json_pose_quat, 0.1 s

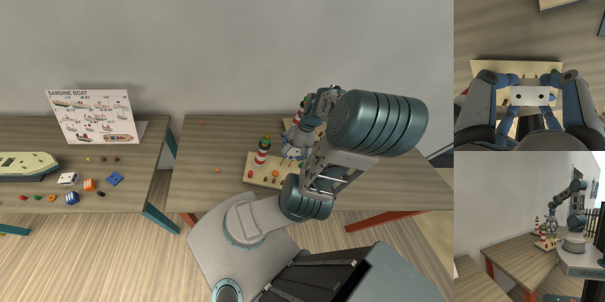R 177 -368 157, 1 0 -100, -100 4 -1, 63, tips 0 -41 157, 41 0 157, 0 41 157, -41 0 158. Base. Head -35 54. Camera -1 121 756, 48 -34 -81, -58 -82 0
{"arm": {"position": [0.177, -0.368, 0.157], "rotation": [0.001, -0.693, 0.721, -0.004], "gripper": 0.063, "thumb": [0.000, -0.041, 0.157], "index": [0.041, 0.000, 0.157], "middle": [0.000, 0.041, 0.157], "ring": [-0.041, 0.000, 0.158]}, "base": [0.000, 0.000, 0.000], "head": [-0.616, 0.948]}

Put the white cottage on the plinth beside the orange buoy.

{"arm": {"position": [0.172, -0.366, 0.146], "rotation": [0.001, -0.683, 0.730, 0.000], "gripper": 0.048, "thumb": [0.000, -0.031, 0.155], "index": [0.026, 0.000, 0.153], "middle": [0.000, 0.026, 0.153], "ring": [-0.025, 0.000, 0.153]}}
